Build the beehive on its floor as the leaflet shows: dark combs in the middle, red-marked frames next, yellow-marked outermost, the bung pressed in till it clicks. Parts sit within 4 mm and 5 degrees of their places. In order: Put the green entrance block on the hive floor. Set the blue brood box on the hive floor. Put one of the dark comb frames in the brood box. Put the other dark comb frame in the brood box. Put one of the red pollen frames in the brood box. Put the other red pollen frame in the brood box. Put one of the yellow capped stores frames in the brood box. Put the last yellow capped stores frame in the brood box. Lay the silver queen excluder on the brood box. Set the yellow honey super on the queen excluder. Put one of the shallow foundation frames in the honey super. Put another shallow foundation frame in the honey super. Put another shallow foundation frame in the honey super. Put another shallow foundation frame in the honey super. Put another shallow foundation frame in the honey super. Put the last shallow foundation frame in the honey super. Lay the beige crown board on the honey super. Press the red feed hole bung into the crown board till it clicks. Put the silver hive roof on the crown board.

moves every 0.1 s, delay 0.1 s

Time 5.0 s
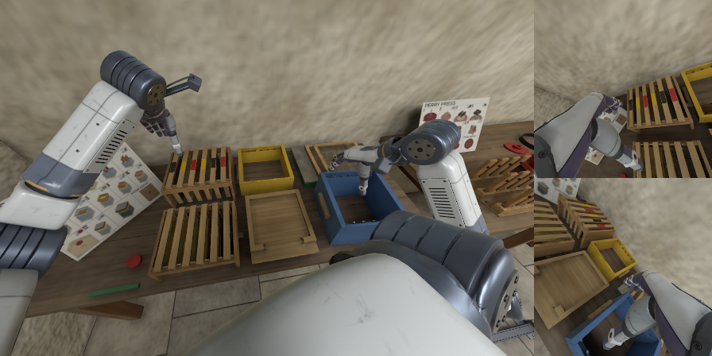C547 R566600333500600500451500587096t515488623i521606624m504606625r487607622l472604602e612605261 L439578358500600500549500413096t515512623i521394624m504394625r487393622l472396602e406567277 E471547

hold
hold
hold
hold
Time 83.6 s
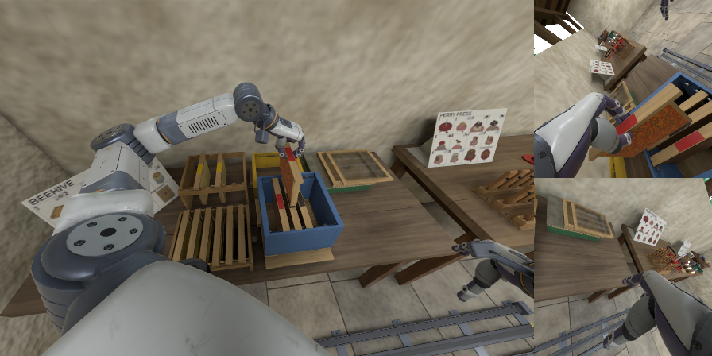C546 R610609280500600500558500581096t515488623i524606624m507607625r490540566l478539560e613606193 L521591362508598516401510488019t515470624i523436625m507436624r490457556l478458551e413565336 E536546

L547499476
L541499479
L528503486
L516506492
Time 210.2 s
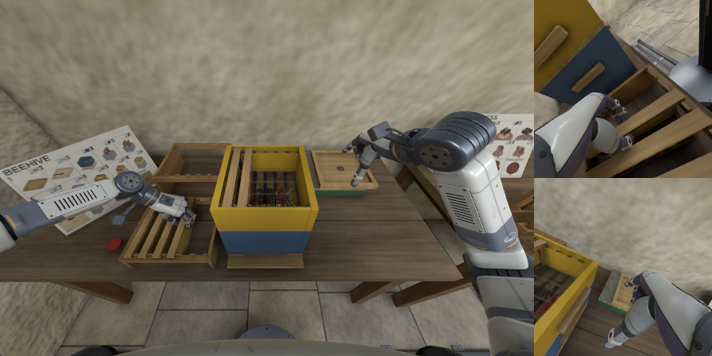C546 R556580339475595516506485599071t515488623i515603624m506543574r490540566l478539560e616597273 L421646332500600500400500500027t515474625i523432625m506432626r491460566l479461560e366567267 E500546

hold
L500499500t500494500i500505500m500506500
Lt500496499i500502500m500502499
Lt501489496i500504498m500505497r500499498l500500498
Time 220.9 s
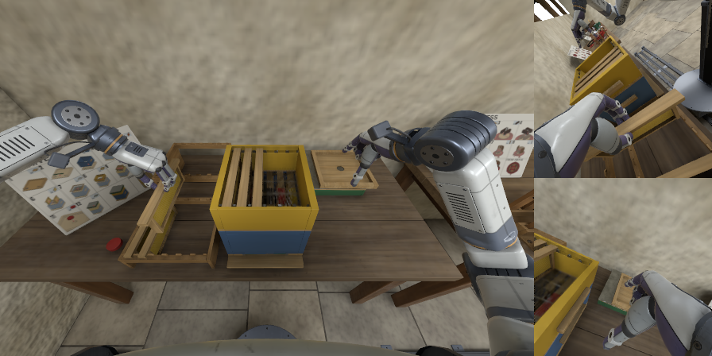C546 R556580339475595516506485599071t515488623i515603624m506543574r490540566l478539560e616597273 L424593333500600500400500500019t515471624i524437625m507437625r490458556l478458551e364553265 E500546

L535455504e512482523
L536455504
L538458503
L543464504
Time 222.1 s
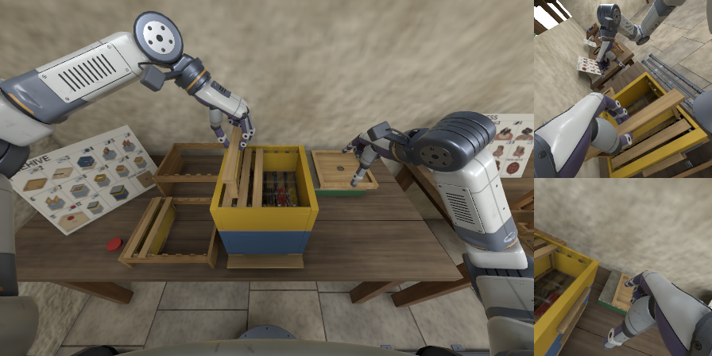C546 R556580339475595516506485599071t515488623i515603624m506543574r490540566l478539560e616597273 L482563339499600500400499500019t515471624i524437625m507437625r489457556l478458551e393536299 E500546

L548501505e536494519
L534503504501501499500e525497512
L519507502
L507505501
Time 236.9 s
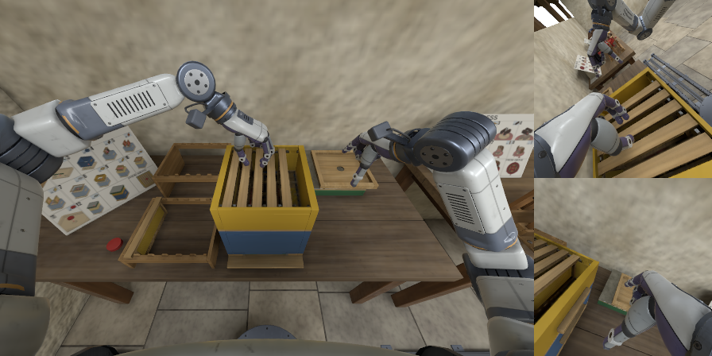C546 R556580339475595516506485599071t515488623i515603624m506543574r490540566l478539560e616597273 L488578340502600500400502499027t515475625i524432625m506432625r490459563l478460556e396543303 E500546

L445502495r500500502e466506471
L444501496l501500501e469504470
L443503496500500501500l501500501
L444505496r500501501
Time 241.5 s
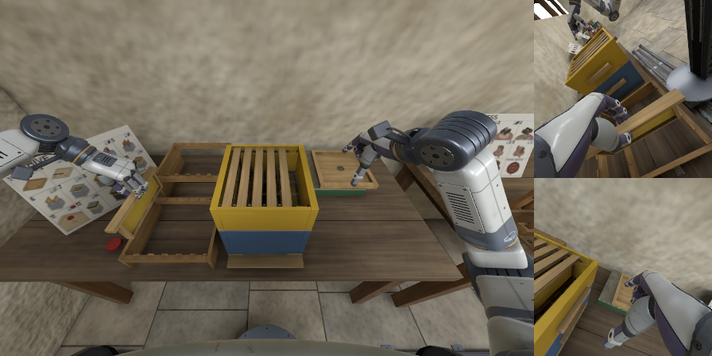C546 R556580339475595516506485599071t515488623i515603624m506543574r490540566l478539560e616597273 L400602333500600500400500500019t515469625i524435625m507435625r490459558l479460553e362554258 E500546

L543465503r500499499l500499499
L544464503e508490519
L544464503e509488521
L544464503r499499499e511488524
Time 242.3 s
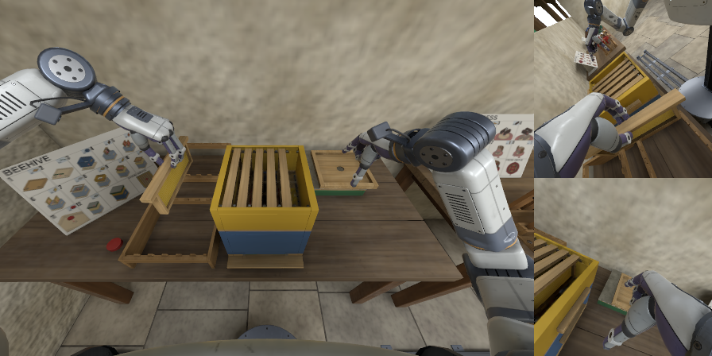C546 R556581339475595516506485599071t515488623i515603624m506543574r490540566l478539560e616597273 L434574335500600500400500500019t515469625i524435625m507435625r490458556l478458551e369546275 E500546

L552481504
L554488504e525488529
L556495504e527487528
L556498504t503483495r500499500
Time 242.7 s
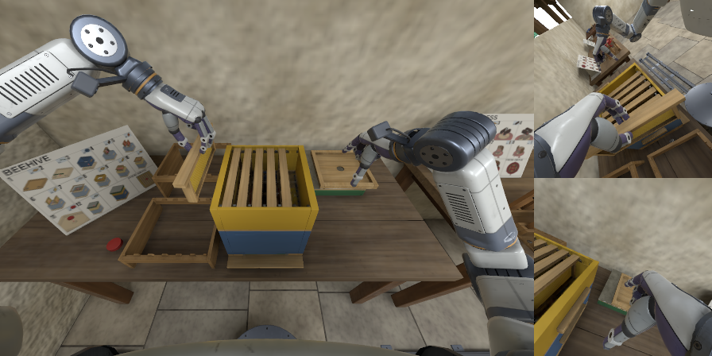C546 R556580339475595516506485599071t515488623i515603624m506543574r490540566l478539560e616597273 L455564337500600500400500500019t515469625i524435625m507435625r489457556l478458551e379541287 E500546

L557500504
L556500504
L557500504e536492525
L556500504e539490523
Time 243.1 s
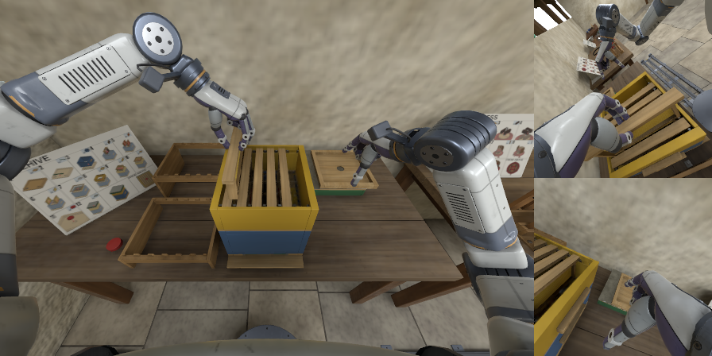C546 R556580339475595516506485599071t515488623i515603624m506543574r490540566l478539560e616597273 L482563339500600500400500500019t516469625i524435625m507435625r490457556l478458551e393537299 E500546

L557500504e543489522
L556500504e544492520
L553499504e544493517
L547501503e540495513
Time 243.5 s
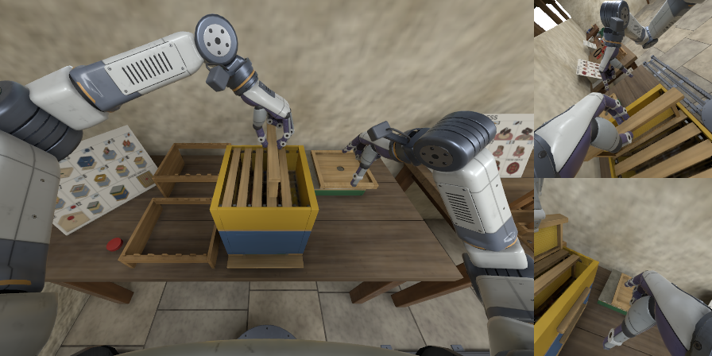C546 R556581339475595516506485599071t515488623i515603624m506543574r490540566l478539560e616597273 L505563341500600500400500500019t516469625i524435625m507435625r490457556l478458551e410533309 E500546

L533504502
L519506501
L506505501
hold
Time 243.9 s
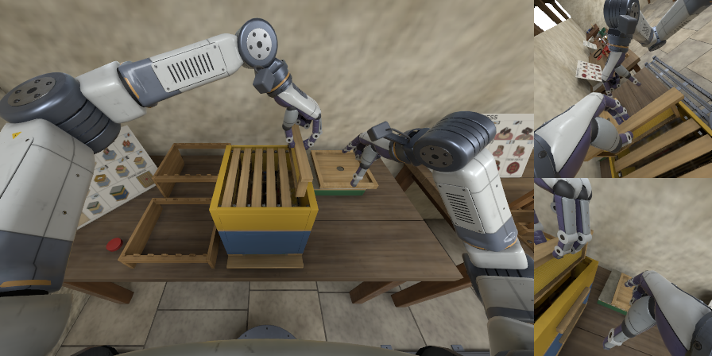C546 R556581339475595516506485599071t515488623i515603624m506543574r490540566l478539560e615597273 L520565342499600500400499500019t516469625i524435625m507435625r490457556l478458551e422532313 E500546

hold
hold
L501500500
L501502500500501499500
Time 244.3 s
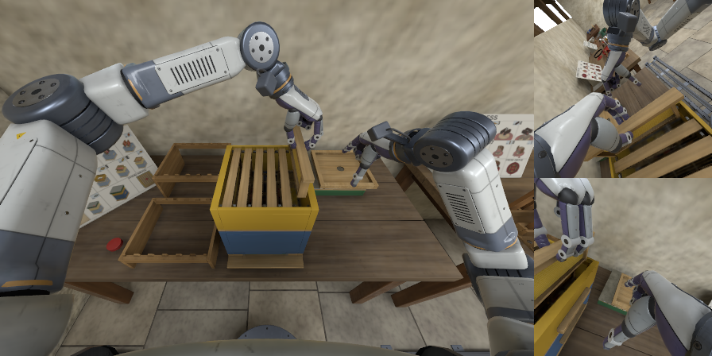C546 R556580339475595516506485599071t515488623i515603624m506543574r490540566l478539560e616597273 L520565342500600500400500500019t516469625i524435625m507435625r490457556l478458551e423533313 E500546

L500506500500502498500
L499512500499502498500
L499516500
L499521500500501499500
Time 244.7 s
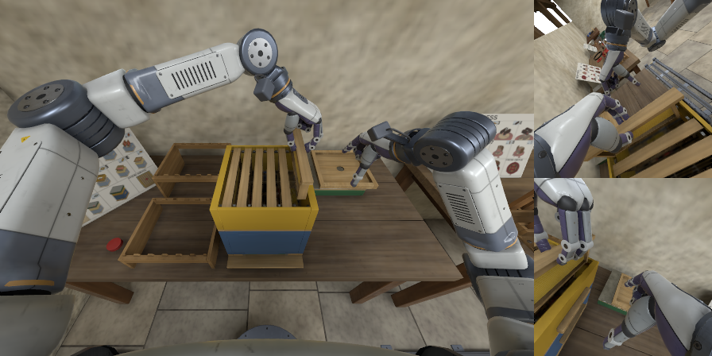C546 R556580339475595516506485599071t515488623i515603624m506543574r490540566l478539560e616597273 L520567342502600500400502502019t516469625i524435625m507435625r490457556l478458551e422535313 E500546

L499525499
L499530499e496512501
L499532500
L498530500
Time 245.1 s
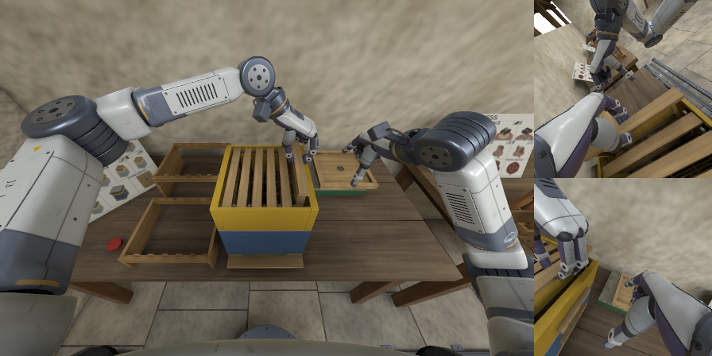C546 R556580339475595516506485599071t515488623i515603624m506543574r490540566l478539560e616597273 L520578342503600500400503503019t516469625i524435625m507435625r490457556l478458551e420541314 E500546

L499522500
L500513500
hold
hold
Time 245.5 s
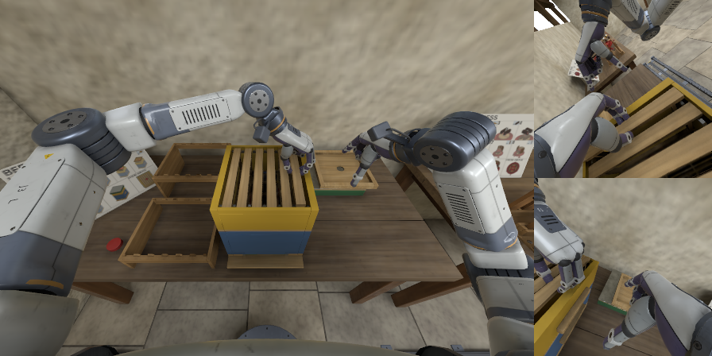C546 R556581339475595516506485599071t515488623i515603624m506543574r490540566l478539560e616597273 L520588342503600500400503503019t516469625i524435625m507435625r490457556l478458551e419546314 E500546

hold
Lt500483494m499508497
Lt500487496i499506499m499506498
L500501500500498500500t500496499i500502500m500502499
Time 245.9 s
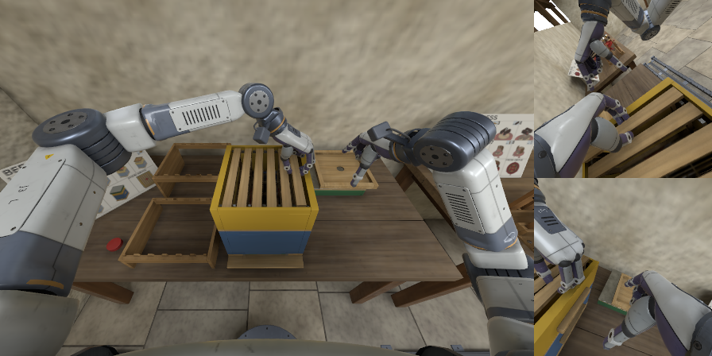C546 R556581339475595516506485599071t515488623i515603624m506543574r490540566l478539560e616597273 L520588342503600500400503503019t516469625i524435625m507436625r490457556l478458551e419546314 E500546

L500500500500497499500t501501500i500499500m500499500
L499499500500497495500t501503500i500496500m500497500
L499499500500499490500m500497500
L499499500500500487500
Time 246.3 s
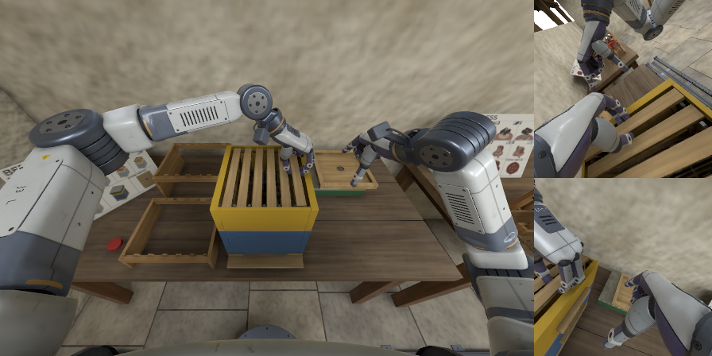C546 R556581339475595516506485599071t515488623i515603624m506543574r490540566l478539560e616597273 L520587342504600500400504501021t516471625i524434625m507435625r490457556l478458551e418546314 E500546

L500500500500500487500m501500500e485517496
L502500500500500490500t500501500i500498500m500501500
L503501500500500493500t500503500i500502500r500501501l500500501
L504501500
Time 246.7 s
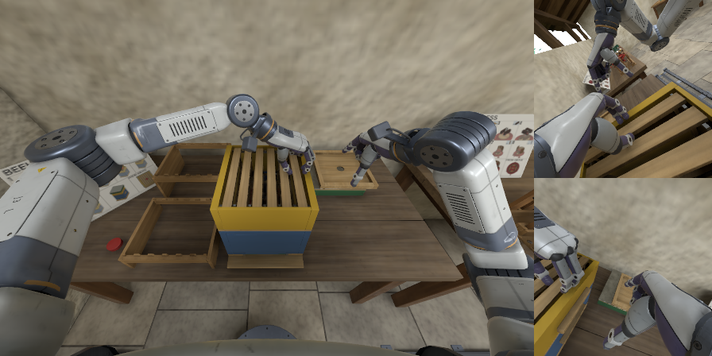C546 R556580339475595516506485599071t515488623i515603624m506543574r490540566l478539560e616597273 L521587342523597500403523500026t517473625i524431625m507433625r490457556l478458551e412553312 E500546

L504502500t499502500i500502500r500501502l500501501
L503500500t499500500r500501504l501502505
hold
L501496500500500502500m500499500r500500503
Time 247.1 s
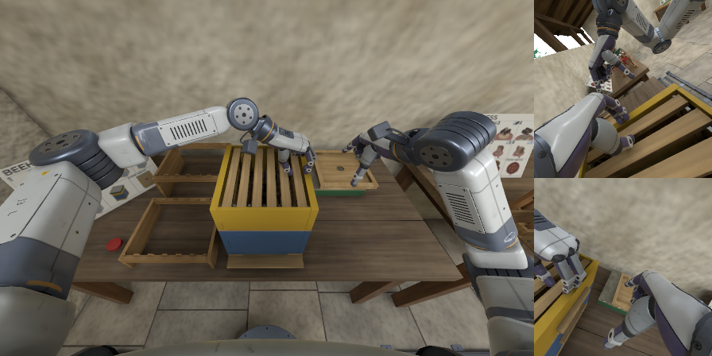C546 R556580339475595516506485599071t515488623i515603624m506543574r490540566l478539560e616597273 L522587342526597500403526500027t516475625i524433625m507433625r490458558l478459552e412554312 E500546

L502492500500500504500r500500502
L502487500500499504500i500499500r500500502l500500501
L501484500500498503500r500500502l500500502
L501485500499495503500r500500502
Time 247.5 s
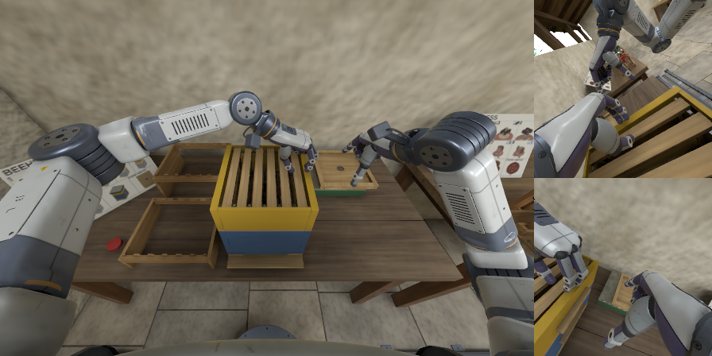C546 R556580339475595516506485599071t515488623i515603624m506543574r490540566l478539560e616597273 L522584342522598500402522500027t516475625i524433625m507432625r490459562l478460557e414551312 E500546

L501487500499491504500r500500502
L501488500499488505500l501500501e502472498
L501487500499486506500r500501501
L501486500498485507500r500501501
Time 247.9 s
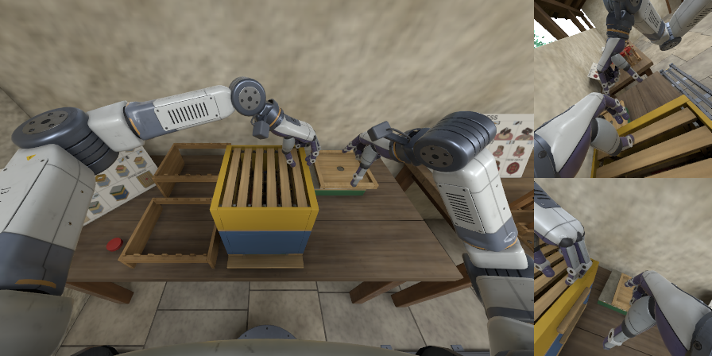C546 R556580339475595516506485599071t515488623i515603624m506543574r490540566l478539560e616597273 L523579342516599501402516488028t516475625i524432625m507432625r490459564l478460559e415543312 E500546

L501487500498484508500
L501487500498485508500r500500501
L501488500499486507500
L501491500499489505500
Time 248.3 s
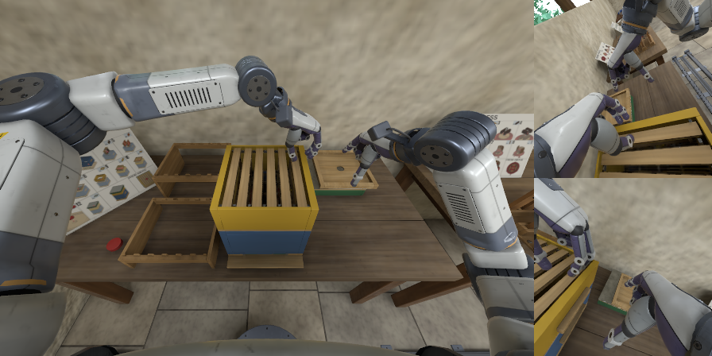C546 R556580339475595516506485599071t515488623i515603624m506543574r490540566l478539560e616597273 L523573342505600500406505467028t516475625i524432625m507432625r490460566l479460559e418530311 E500546

L501494500499493503500
hold
hold
L500500500
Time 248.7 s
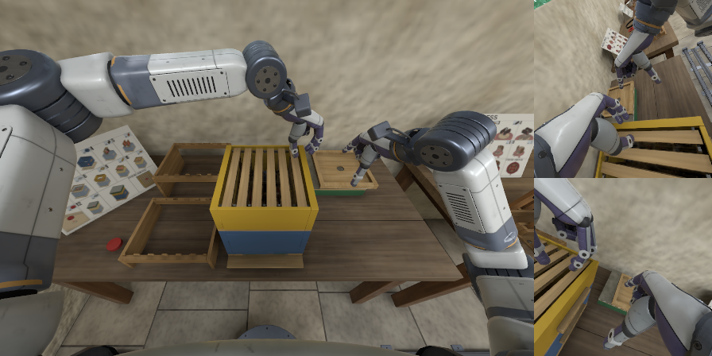C546 R556580339475595516506485599071t515488623i515603624m506543574r490540566l478539560e616597273 L523570342500600500410500456028t516475625i524432625m507432625r490459566l479460559e421525310 E500546

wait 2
Lt504498500i500496501m500499501
Lt527485497i501476500m500488503r500501507l500501501
Lt546466485i502452492m500457503r499493532l499500516
Lt545449468i502439478m498431488r494453553l492480540
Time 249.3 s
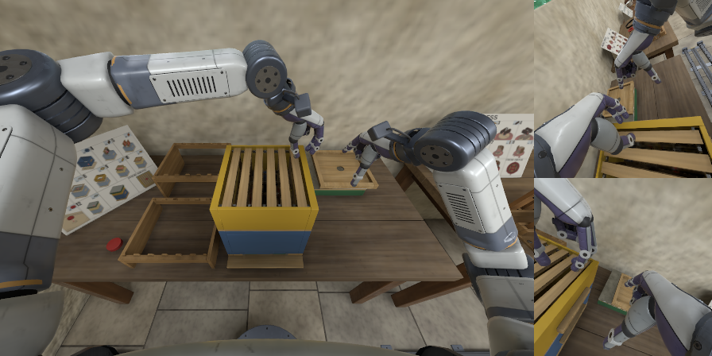C546 R556580339475595516506485599071t515488623i515603624m506543574r490540566l478539560e616597273 L523570342500600500410500456028t519474625i524429626m507431625r490460566l479460559e421525310 E500546

Lt519442457i501454476m498435477r494408532l482437537
Lt495454464i500475481m498463479r494410500l480423511
Lt487473478i500490491m499487489l487441485
Lt496492493i500498498m499498498l497480488
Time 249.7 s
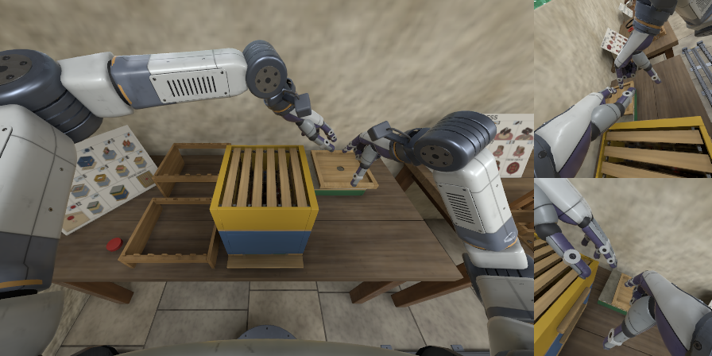C546 R556580339475595516506485599071t515488623i515603624m506543574r490540566l478539560e616597273 L523570342500600500410500456035t567408582i526362603m505353609r484377615l462404603e421525310 E500546

Lt497503505i501508507m500524515r500507505l500494495
Lt492511514i503513512m500580514r503554518l502516510
Lt482517517i502526518m501604475r506595491l512560510
Lt477516512i501521513m501575440r507585450l518579478
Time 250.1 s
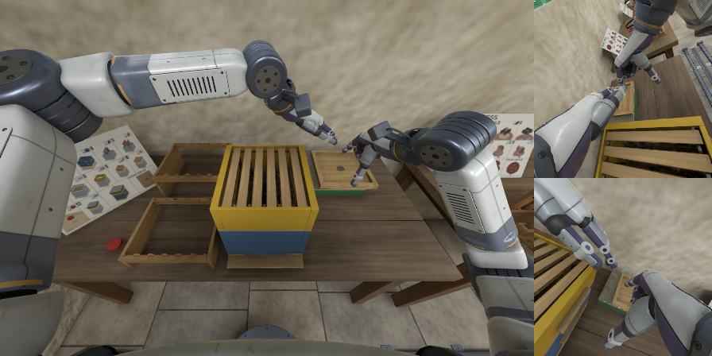C546 R556580339475595516506485599071t515488623i515603624m506543574r490540566l478539560e616597273 L523570342500600500410500456012t557403582i528366607m504385625r484379615l459385593e421525310 E500546

Lt482512506i500513507r503544443l514558455
Lt490505501i500507503l508518459
Lt497503500m500500494l503501484
Lt500503501m500500498r500499495l501499495
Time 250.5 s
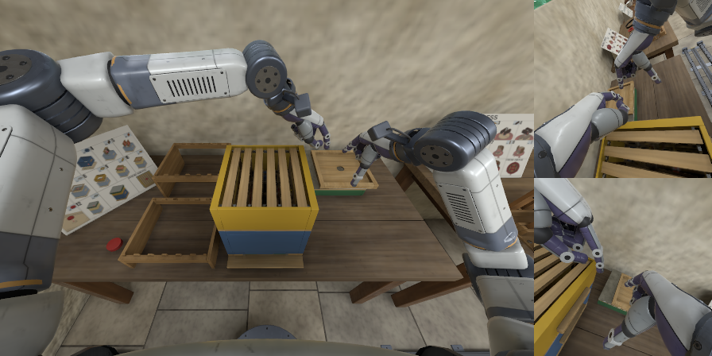C546 R556580339475595516506485599071t515488623i515603624m506543574r490540566l478539560e616597273 L523570342500600500410500456000t533419594i529387620m505460566r490464565l477463561e421525310 E500546

Lt500503501r500498496l501500496 B500498500
Lr500500498 B500491501
Lr500499499 B500480501
B500469502
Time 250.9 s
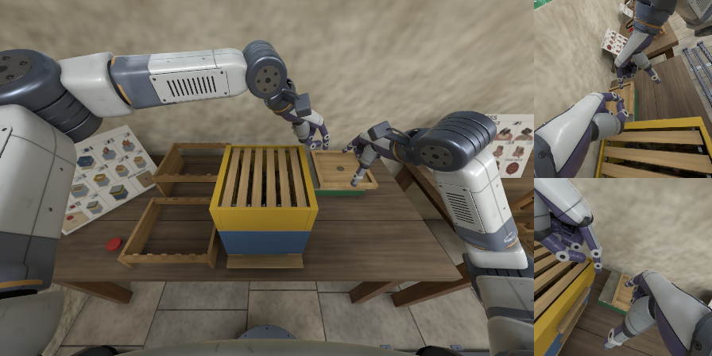C546 R556580339475595516506485599071t515488623i515603624m506543574r490540566l478539560e617597273 L523570342501600500410500456000t533422595i529390621m505460564r490463560l478463555e422525310 E500546

Lr500499499 B500460503
B500452504
B500445504
B500440504
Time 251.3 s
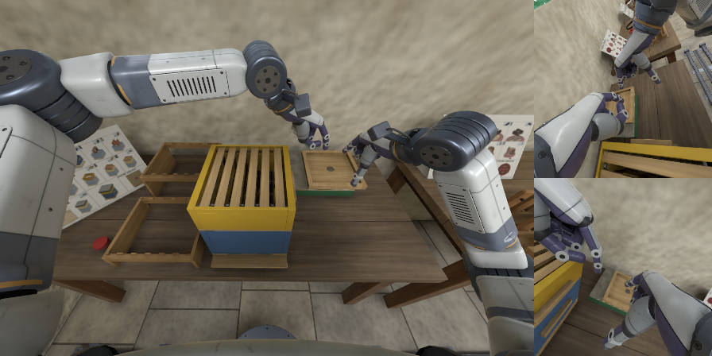C546 R556580339475595516506485599071t515488623i515603624m506543574r490540566l478539560e619597273 L523570342501600500410500456000t533422595i529390621m505460564r490462559l478463554e424525310 E500546

B499436504
L501500500 B499433505
B499431505
B498432505
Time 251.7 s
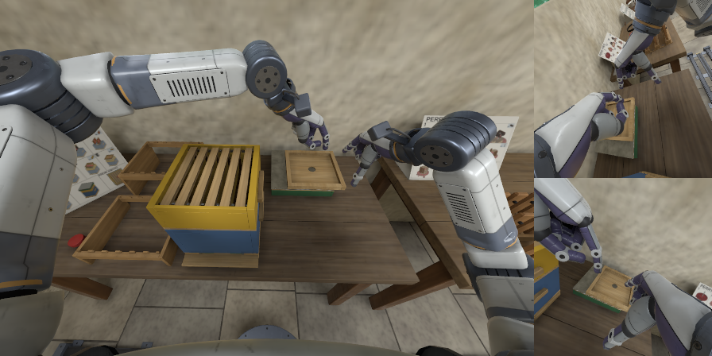C546 R556580339475595516506485599071t515488623i515603624m506543574r490540566l478539560e616597273 L523570342500600500410500456000t533422595i529390621m505460564r490462559l478463554e421525310 E500546

B498435505
B499439504
B499445504
B498451503
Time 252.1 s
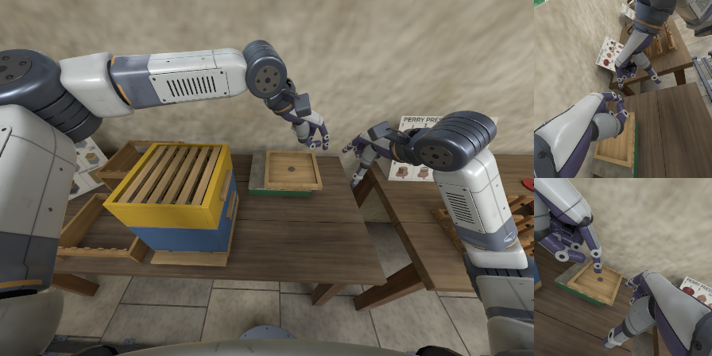C546 R556580339475595516506485599071t515488623i515603624m506543574r490540566l478539560e615597273 L523570342500600500410500456000t533422595i529390621m505460564r490462559l478463554e420525310 E500546

B498460503
B499469502
B499478502
B499488501
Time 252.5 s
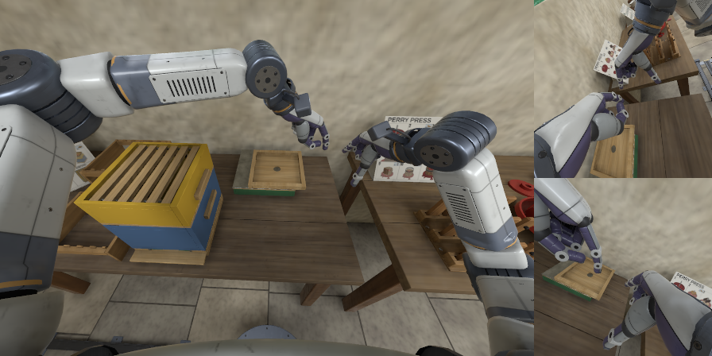C546 R556580339474595516506485599071t515488623i515603624m506543574r490540566l478539560e615597273 L522570342500600500410500456000t533422595i529390621m505460564r490462559l478463554e420525310 E500546

hold
hold
hold
hold
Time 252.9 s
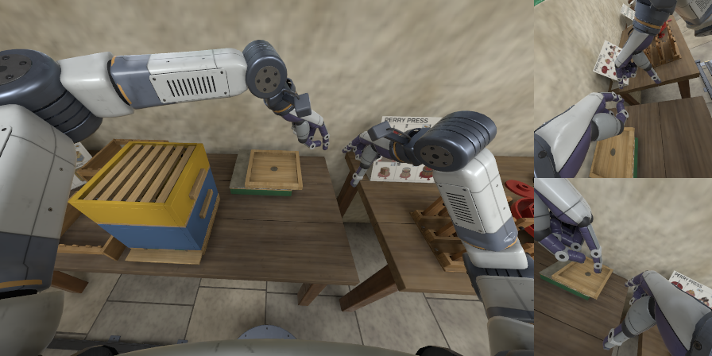C546 R556580339475595516506485599071t515488623i515603624m506543574r490540566l478539560e616597273 L523570342500600500410500456000t533422595i529390621m505460564r490462559l478463554e421525310 E500546

hold
hold
hold
hold
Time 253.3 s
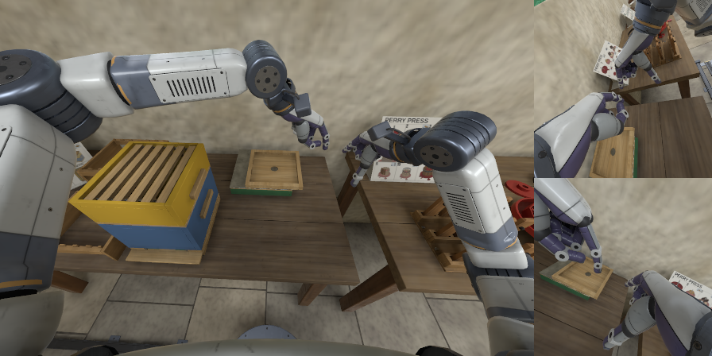C546 R556580339475595516506485599071t515488623i515603624m506543574r490540566l478539560e615597273 L523570342500600500410500456000t533422595i529390621m505460564r490462559l478463554e421525310 E500546

R499503506 L496503505499497500500
R499507512499500500500 L492507510499492500500
R498511520 L487513516498487500500
R497513525498500500500 L484516520498484500500
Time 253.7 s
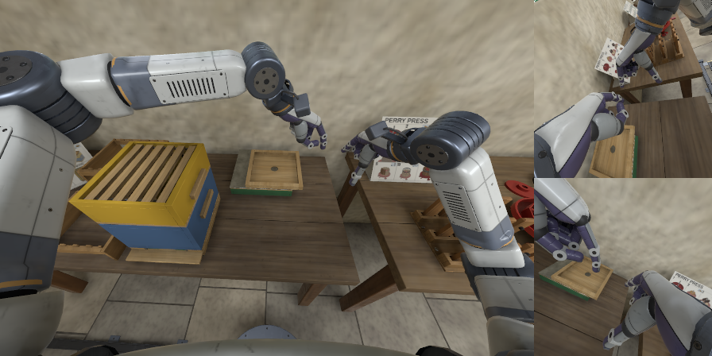C546 R556582342475595516506485599071t515488623i515603624m506543574r490540566l478539560e615597274 L521572344500600499412500452000t533422595i529390621m505460564r490462559l478463554e420525310 E500546

R496515527 L482517523498482499500
R497515527499501500500 L482517523498481499500
R497515527499500500500 L482517522497481500500e497500499
R497514527499500499500 L482516522497481500500e498499499
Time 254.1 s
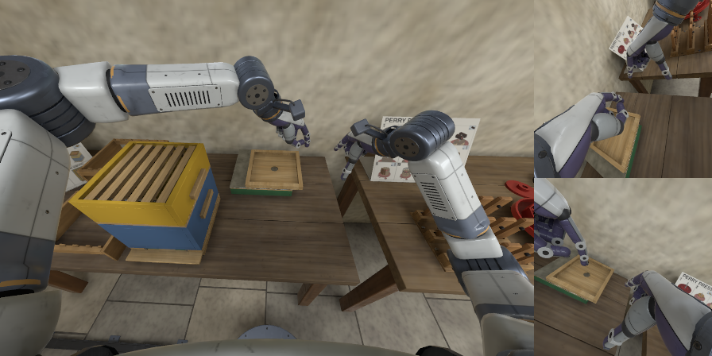C546 R555587352475596513506488599071t515488623i515603624m506543574r490540566l478539560e611599277 L514578352502600496427499432000t533422595i529390621m505460564r490462559l478463554e417527309 E500546

R497514527499500499500 L482516522497481500500
R497514526499501500500 L482516522498481500500
R497515526498501500500 L482517522498481500500
R497514526 L483516521498481500500
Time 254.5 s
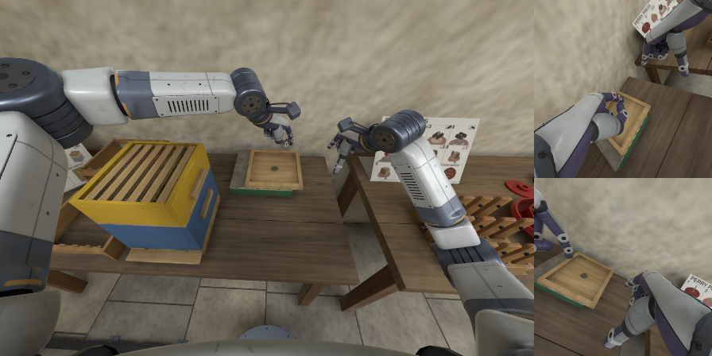C546 R554593362475596512506490599071t515488623i515603624m506543574r490540566l478539560e606599282 L508584360503600492445495416000t533422595i529390621m505460564r490462559l478463554e417527310 E500546

R497514526499500500500 L483517521497481500500
R497514526499500500500 L483516521497481500500e506503503
R498514526 L483516521497482500500e506503503
R497514525499500500500 L483515521498482500500e506504503
